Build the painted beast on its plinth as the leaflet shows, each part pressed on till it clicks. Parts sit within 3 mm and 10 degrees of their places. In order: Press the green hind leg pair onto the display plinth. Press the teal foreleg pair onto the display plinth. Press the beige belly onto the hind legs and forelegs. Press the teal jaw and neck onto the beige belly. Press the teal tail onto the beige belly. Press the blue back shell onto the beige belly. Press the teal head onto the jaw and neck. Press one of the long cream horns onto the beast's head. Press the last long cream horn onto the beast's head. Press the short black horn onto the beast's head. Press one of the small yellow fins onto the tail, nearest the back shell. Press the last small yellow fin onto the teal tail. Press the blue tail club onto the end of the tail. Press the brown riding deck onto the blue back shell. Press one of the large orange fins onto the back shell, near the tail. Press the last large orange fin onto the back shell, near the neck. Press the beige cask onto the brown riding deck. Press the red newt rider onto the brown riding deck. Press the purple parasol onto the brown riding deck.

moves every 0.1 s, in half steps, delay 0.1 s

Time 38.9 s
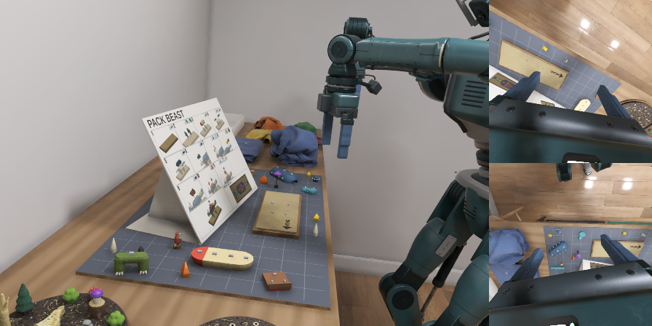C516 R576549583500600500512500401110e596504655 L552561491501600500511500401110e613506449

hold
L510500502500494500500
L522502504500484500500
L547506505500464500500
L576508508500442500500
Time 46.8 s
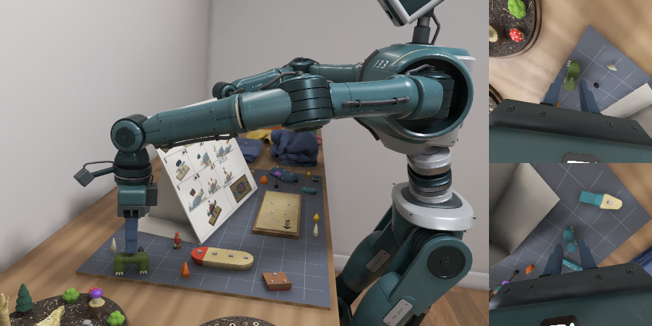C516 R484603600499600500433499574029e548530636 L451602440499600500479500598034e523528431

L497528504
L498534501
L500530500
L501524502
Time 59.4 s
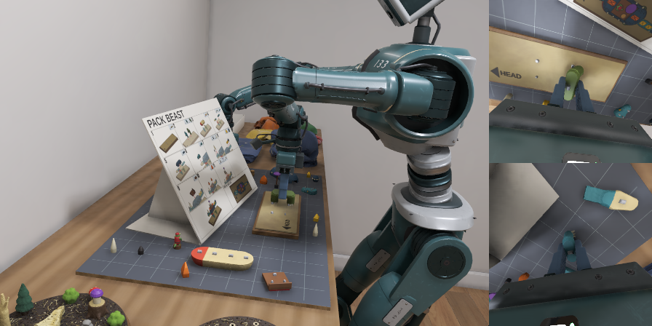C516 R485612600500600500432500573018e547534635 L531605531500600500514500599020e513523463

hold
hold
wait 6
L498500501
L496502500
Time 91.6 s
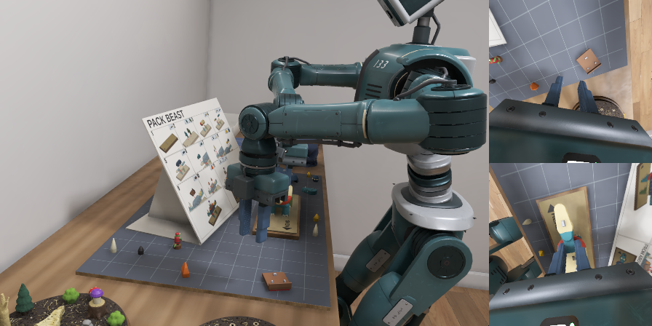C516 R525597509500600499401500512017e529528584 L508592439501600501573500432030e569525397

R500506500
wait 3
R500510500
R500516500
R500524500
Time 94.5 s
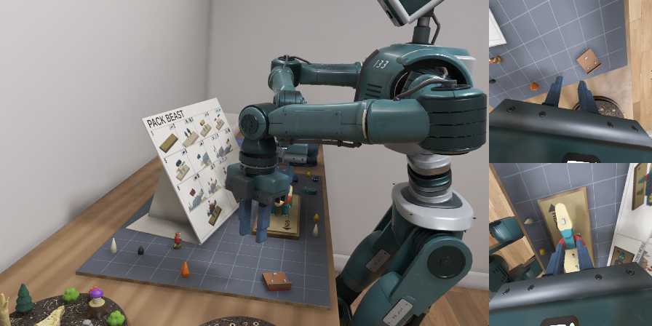C516 R525594509500600499401501512023e529527584 L508592439501600501573500432030e569525397

R501472545500494500500
R501492572500490500500
R502504594500484500500
R503508609502482499500
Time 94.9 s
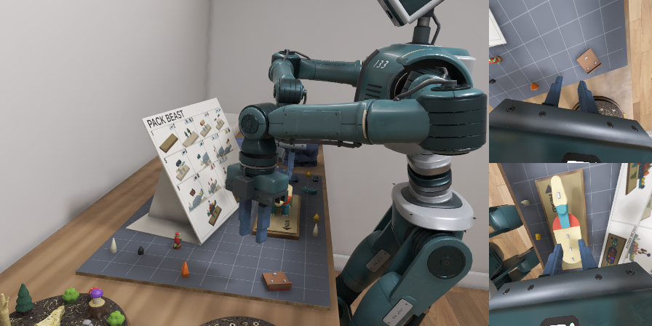C516 R525589521500600498400500506030e529524594 L508592439501600501573500432030e569525397

R501510614502482499500
R501510614500482500500
R503510614500482500500
R503508614502482499500
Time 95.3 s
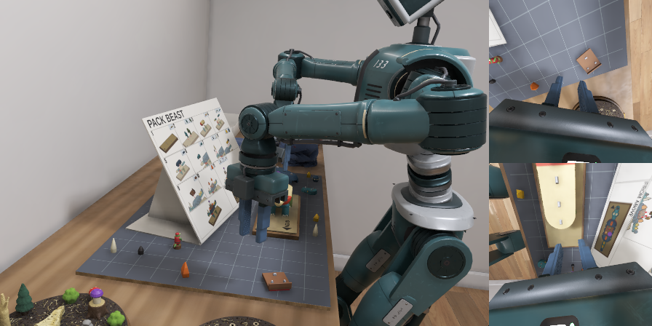C516 R526591547500600498400500492030e536524618 L508592439501600501573500432030e569525397

R502508603502484499500e559496582
R501506589500486500500e557492570
R501504563500490500500 Le498498501
R500504538500494500500
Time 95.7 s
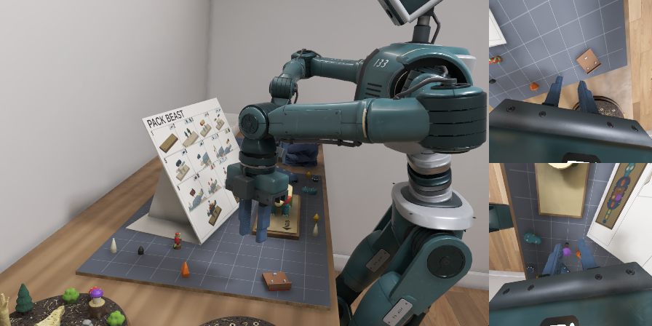C516 R526592568500600499402499480030e549523637 L507592439501600501573500432030e569524397

R500504518502496499500
hold
R500500500
hold
hold
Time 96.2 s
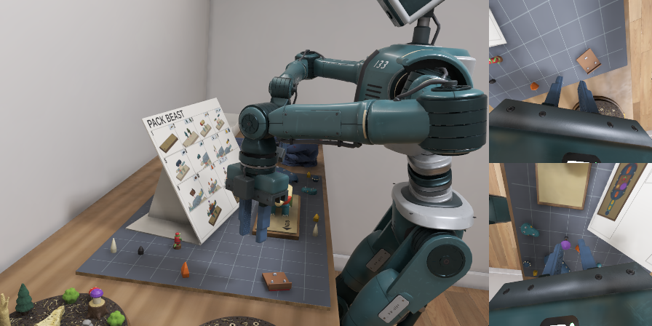C516 R526593572500600499403500478030e553524641 L508592439501600501573500432030e569525397

hold
B499502497
B498507489
B496514478
B495521466
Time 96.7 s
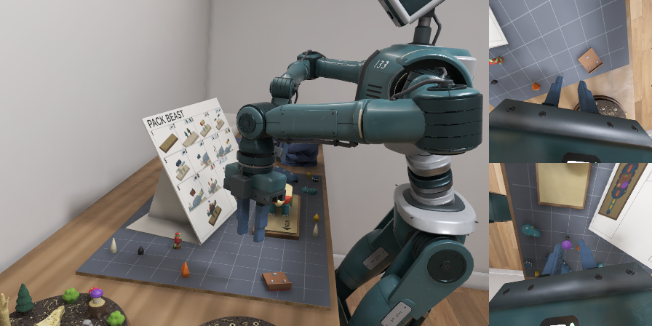C516 R527593572500600499402500480030e554524640 L506592439501600501572500431030e567525396

B494527457
B494531451
B493532449
B493532449
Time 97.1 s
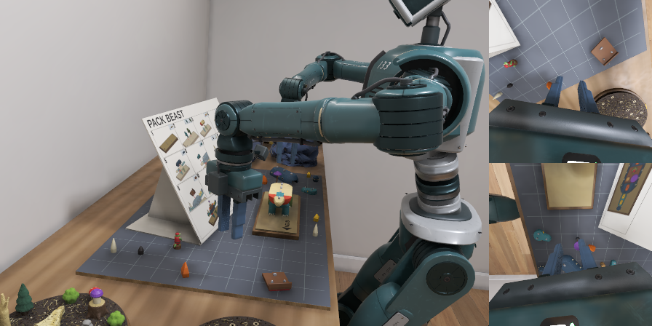C516 R534593570500600499400500493030e570524635 L496592441501600501562500421030e552525391

B493530452
B494526458
B496521466
B497515476
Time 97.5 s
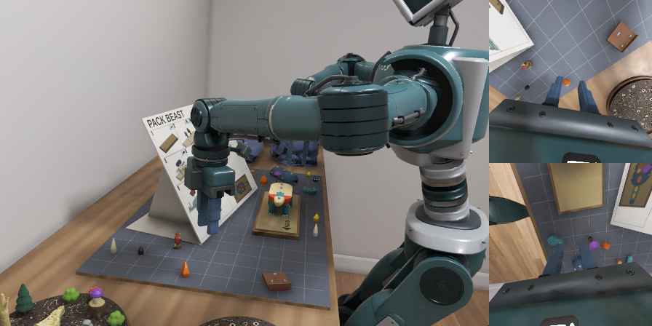C516 R542593567499600499400500507030e587524626 L485592445501600500550500414030e533525388

B498507488
hold
hold
hold
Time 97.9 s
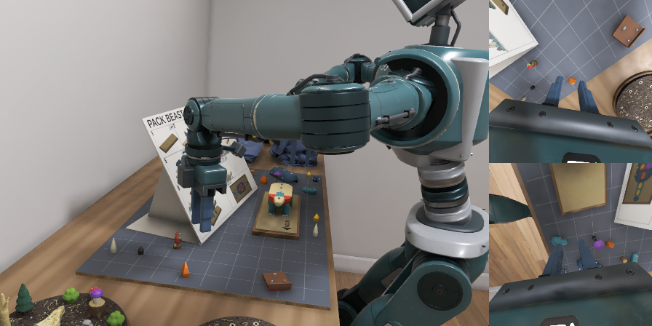C516 R544593567499600499401500511030e592524623 L483592447501600500547500412030e527525387

hold
hold
hold
R494502510
R482506523
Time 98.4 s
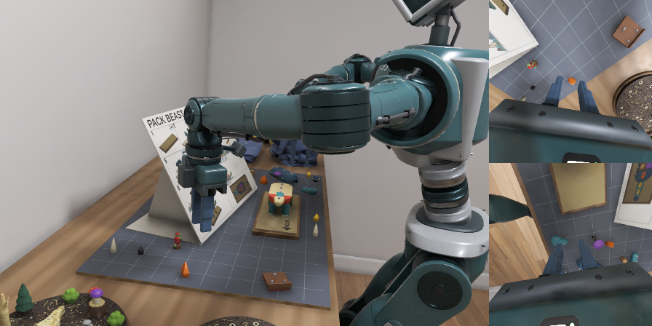C516 R544593567500600499401500511030e591524623 L483592447501600500547500412030e527525387

R468510542
R454514560
R443518577
R437520587
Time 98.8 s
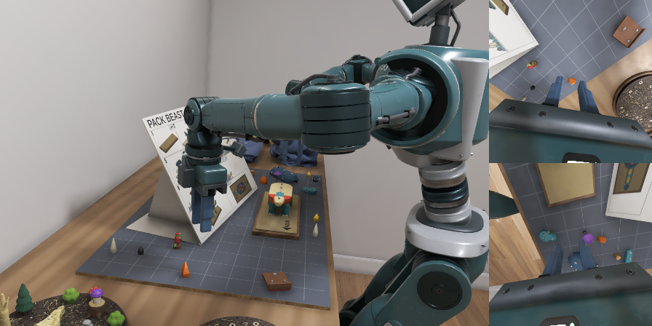C516 R537595575500600499401500511030e593525624 L483592447501600500547500412030e527525387

R433522589
R433522589
R433520589e473510487
R433520587e463508481
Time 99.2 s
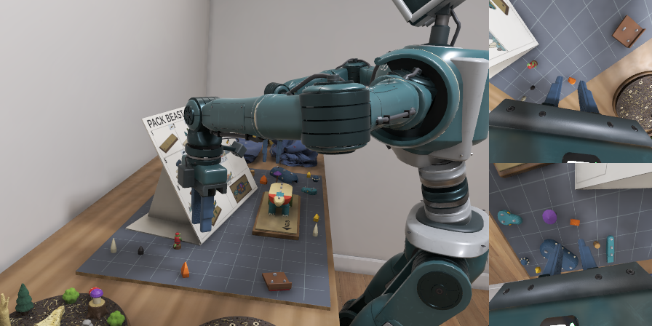C516 R523600595500600499401500511030e590528623 L483592447501600500547500412030e527525387

R433520584
R438518580
R450514564
R463512546
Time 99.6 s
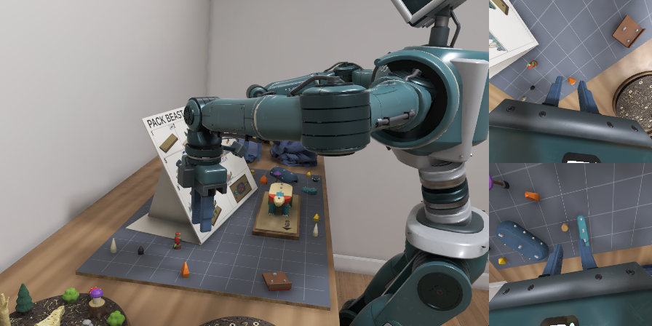C516 R509605613501600499401501511030e581531617 L483592447501600500547500412030e527526387

R479516525
R491518509
R497512504
R498504501501500502500
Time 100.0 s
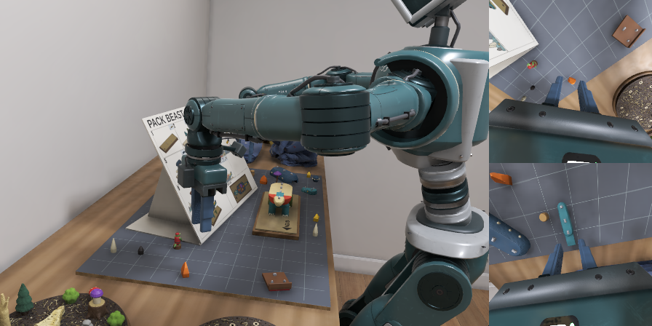C516 R504609620501600500401501511030e576534613 L483592447501600500547500412030e527526387

hold
hold
hold
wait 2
R503516501
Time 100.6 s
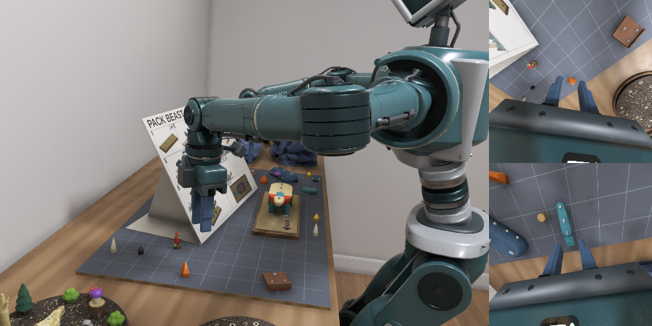C516 R504609620500600500401500511030e576534613 L483592447501600500547500412030e527525387

R504532503
R502536504
R500528500
R499514498
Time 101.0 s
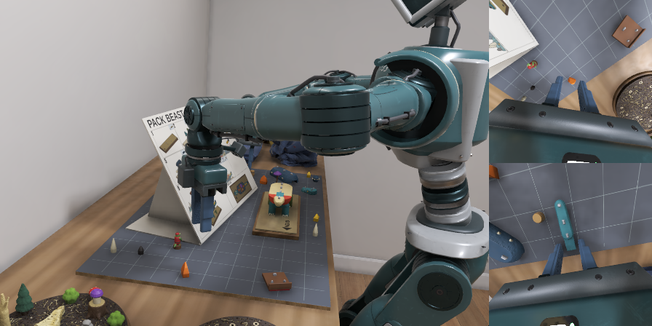C516 R504615621500600500401500511030e576537613 L483592447501600500547500412030e527525387

R500506500
hold
hold
R500500500500500500470
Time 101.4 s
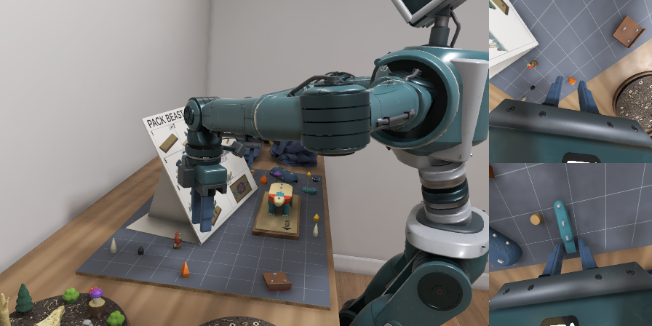C516 R504616620500600500401500511030e575538612 L483592447501600500547500412030e527525387

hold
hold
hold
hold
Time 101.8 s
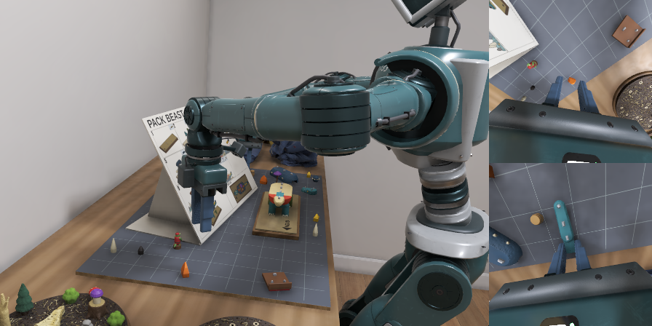C516 R504616620500600500401500511017e575538612 L483592447501600500547500412030e527525387

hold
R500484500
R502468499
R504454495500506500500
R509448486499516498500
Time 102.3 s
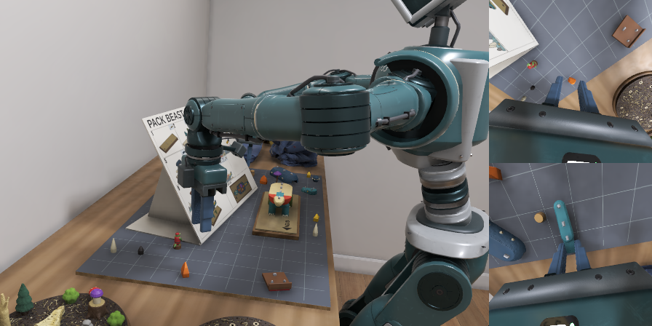C516 R505612620500600500401500511017e576536613 L483592447501600500547500412030e527525387

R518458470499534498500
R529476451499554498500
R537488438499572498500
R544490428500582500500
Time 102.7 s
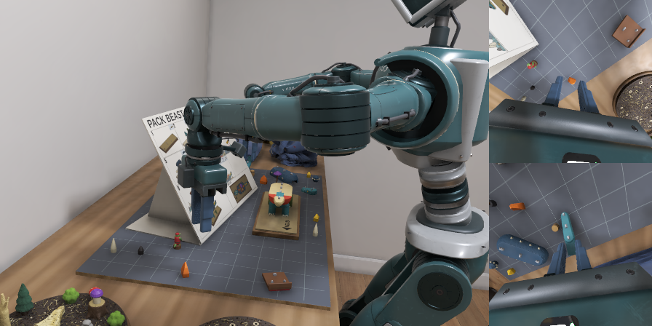C516 R509604612500600500409500542016e581531617 L483592447501600500547500412030e527526387

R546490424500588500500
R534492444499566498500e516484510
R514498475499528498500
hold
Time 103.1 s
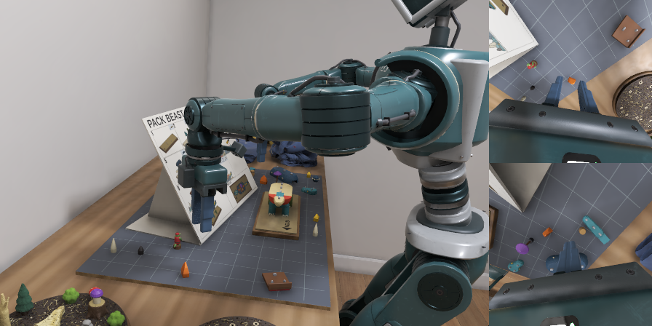C516 R517602599500600500442500582000e586528621 L483592447501600500547500412030e527526387

R498500501
hold
R497502511500490500500
R492506527500478500528
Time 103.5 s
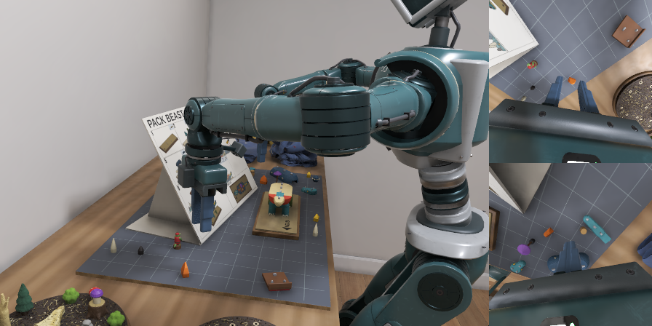C516 R517602599500600500442500581000e586528621 L483592447501600500547500412030e527526387

R486514555500456500500
R480518578500438500500
R478518579500436500500
R481516564500446500500
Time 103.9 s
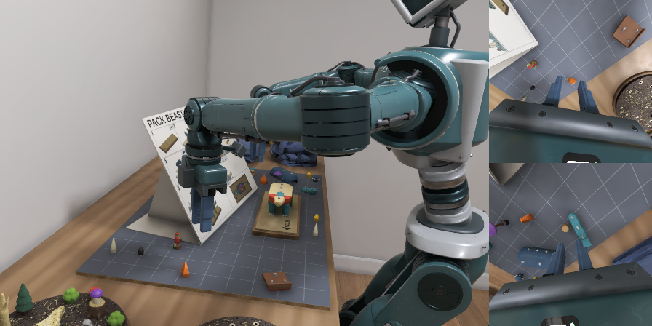C516 R514605612501600500417501556026e586530620 L483592447501600500547500412030e527526387

R489516540500464500500
R496518518500484500500
R497512506
R498506501
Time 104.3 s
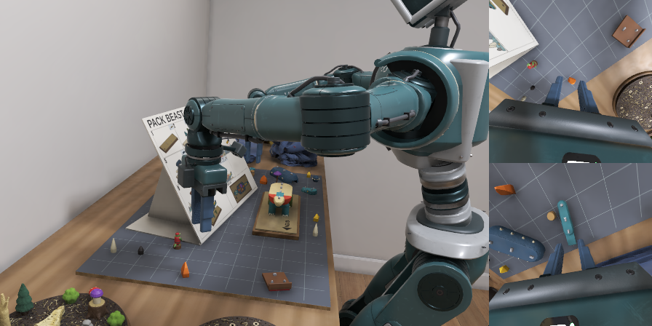C516 R512609620501600500407501536028e583533619 L483592447501600500547500412030e527526387

hold
hold
hold
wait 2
R500516500501498502500
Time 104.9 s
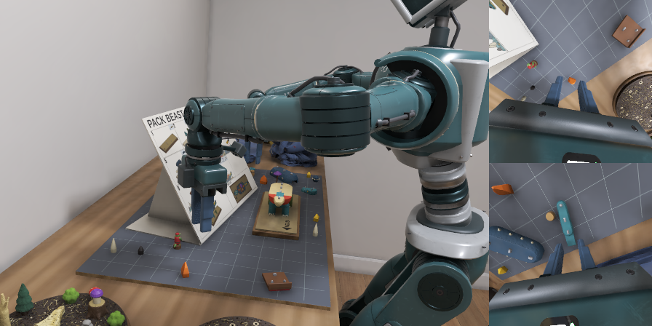C516 R511609620501600500407501536028e583533618 L483592447501600500547500412030e527526387

R498530501
R498532501
R500524500
R502514499
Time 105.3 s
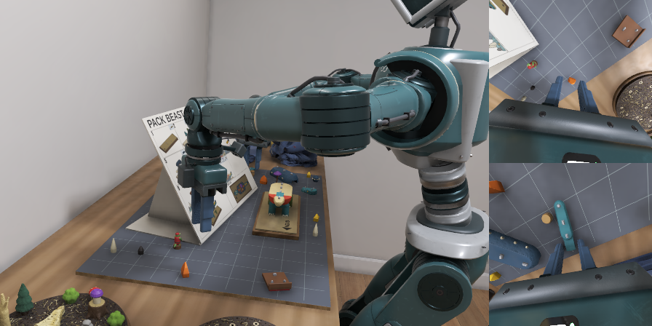C516 R511615620500600500406500535028e582536618 L483592447501600500547500412030e527526387

R500506500
hold
hold
R500498500500500500472
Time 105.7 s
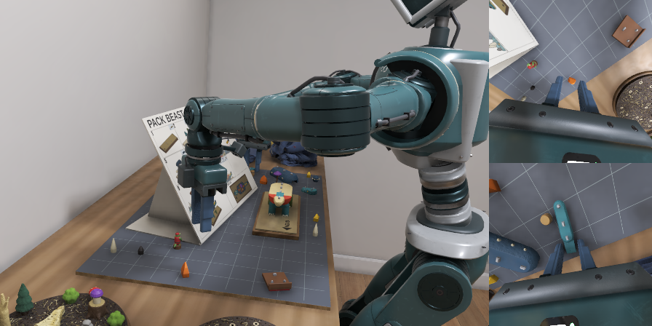C516 R511616620500600500406500535028e582537617 L483592447501600500547500412030e527526387

hold
hold
hold
hold
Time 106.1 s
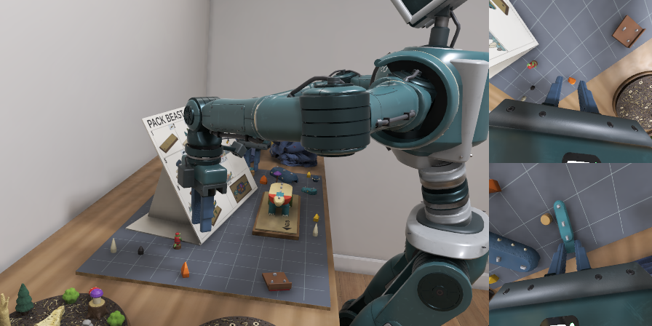C516 R511616620500600500406500535017e582537618 L483592447501600500547500412030e527526387

hold
R500486500
R502470499500502500500
R503452492500508500500
R507448483500516500500
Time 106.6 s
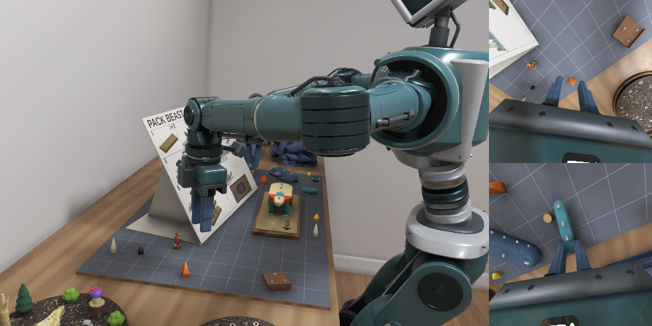C516 R512612620500600500407500537017e583535618 L483592447501600500547500412030e527526387

R515460463500536500500
R524478442500558500500
R531486425499574498500e516480510
R534486417497586499500
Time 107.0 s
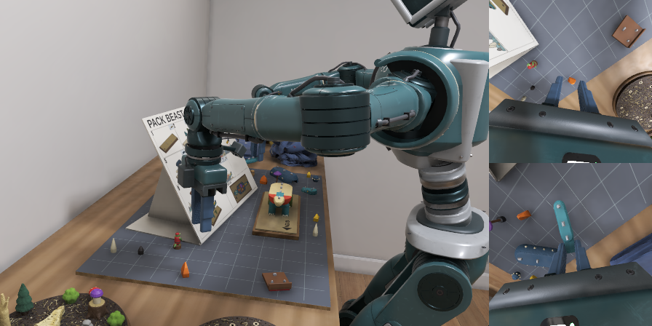C516 R515604610500600501424499565017e587530621 L483592447501600500547500412030e527526387

R536488414498590501500
R536488414500590500500
R533488411499590498500
R525488410499592498500
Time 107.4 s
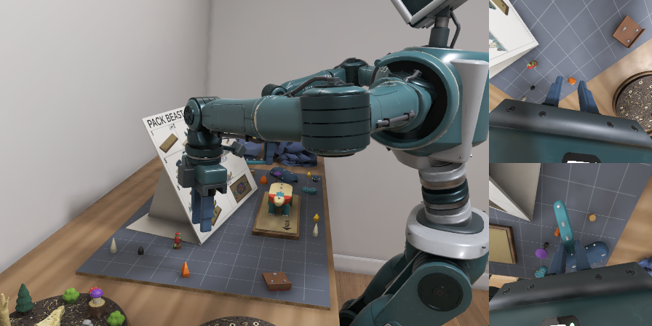C516 R523601591500600501481499598017e589527622 L483592447501600500547500412030e527526387

R518488409500592500500
R511488409500590500500e464490478
R507488406500590500500
R505488405500592500500
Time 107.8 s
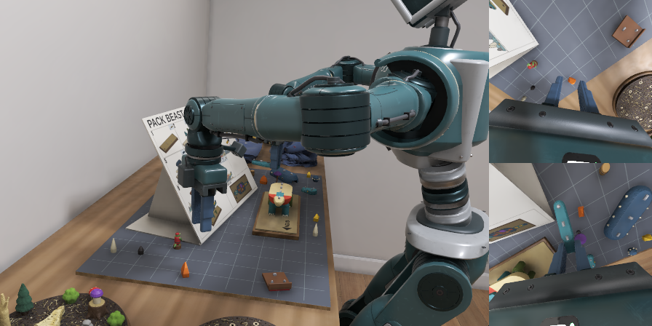C516 R527598570500600500548500588017e583526619 L483592447501600500547500412030e527526387

R506488407500590500500
R506488407500590500500
R505488410500590500500
R504488412500588500500
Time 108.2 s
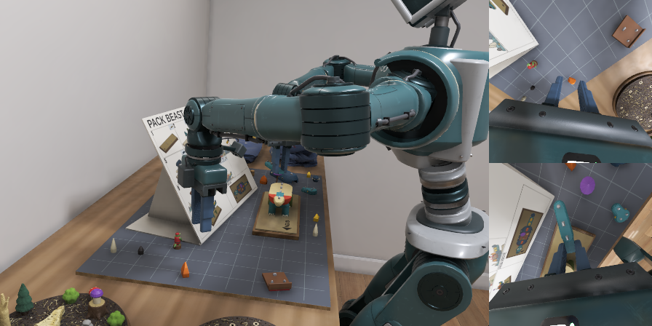C516 R528595549500600501592500538017e572526610 L483592447501600500547500412030e527526387

R502490427501572502500
R503494444501554502500
R502504470498532501500
R501514488497514499500
